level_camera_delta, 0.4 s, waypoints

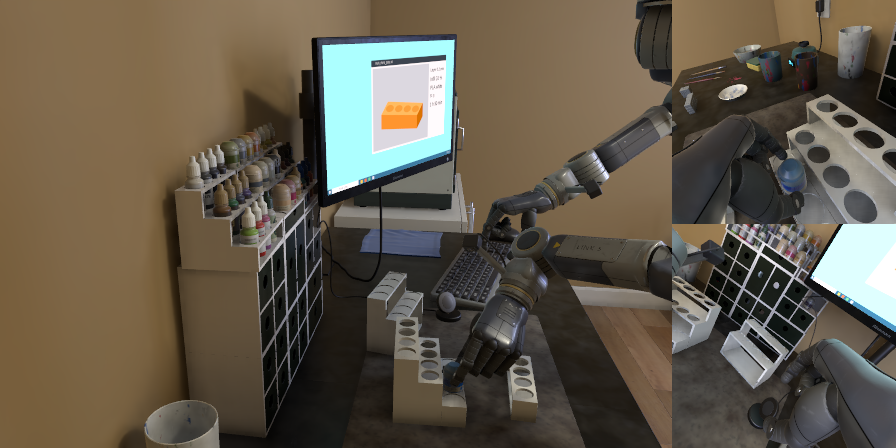R 322 372 1062, -36 92 -15, -93 -37 -4, 28, tips 15 17 124, 15 76 125, 6 44 74, -10 40 66, -22 39 59. L 185 471 769, -50 87 1, 26 13 96, 26, tips 15 -19 124, 15 -75 125, 6 -44 69, -10 -42 60, -22 -40 55. Camera 537, 0 29 96, 100 1 0

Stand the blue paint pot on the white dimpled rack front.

R500500500500500500499t500500500i500500500m500500500r500500500l500500501 L507485499500500500500t500500500i500500500m500501506r500502506l501501505
